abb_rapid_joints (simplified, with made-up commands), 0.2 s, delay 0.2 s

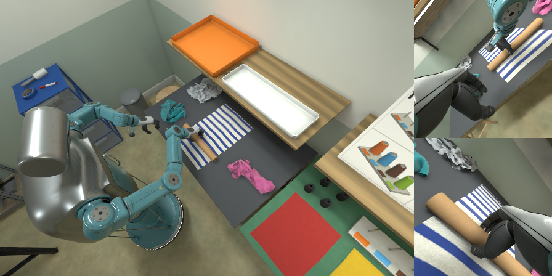R joints 61 -2 -72 64 12 -73 66, 586 31 27, 5 -4 -100, 100 -1 5, 36, tips 15 19 124, 21 70 125, 4 71 125. L joints 38 52 -50 141 24 -92 65, 399 201 118, 0 0 -100, -100 1 0, 36, tips 15 -21 124, 21 -72 125, 4 -73 126. Torso joints 294. Base. Camera 382 -583 1073, 21 47 -86, 79 -60 -13
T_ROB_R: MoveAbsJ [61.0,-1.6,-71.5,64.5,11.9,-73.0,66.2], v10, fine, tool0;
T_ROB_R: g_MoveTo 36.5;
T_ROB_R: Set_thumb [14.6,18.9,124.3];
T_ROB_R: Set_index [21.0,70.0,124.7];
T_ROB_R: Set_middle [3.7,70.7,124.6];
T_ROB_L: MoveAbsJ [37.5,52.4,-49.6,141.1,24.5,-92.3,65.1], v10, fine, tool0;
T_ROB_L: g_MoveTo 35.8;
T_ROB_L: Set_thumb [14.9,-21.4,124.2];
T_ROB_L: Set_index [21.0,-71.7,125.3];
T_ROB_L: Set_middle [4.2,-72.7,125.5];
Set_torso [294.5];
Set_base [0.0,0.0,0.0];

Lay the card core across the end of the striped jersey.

T_ROB_R: MoveAbsJ [60.9,-1.7,-71.6,64.3,11.8,-72.9,66.2], v10, fine, tool0;
T_ROB_R: g_MoveTo 39.1;
T_ROB_R: Set_thumb [14.6,16.8,124.5];
T_ROB_R: Set_index [21.0,71.0,124.8];
T_ROB_R: Set_middle [3.9,71.7,124.6];
T_ROB_L: g_MoveTo 36.2;
T_ROB_L: Set_thumb [15.0,-21.1,124.3];
T_ROB_L: Set_index [21.0,-72.0,125.3];
T_ROB_L: Set_middle [4.3,-72.6,125.6];
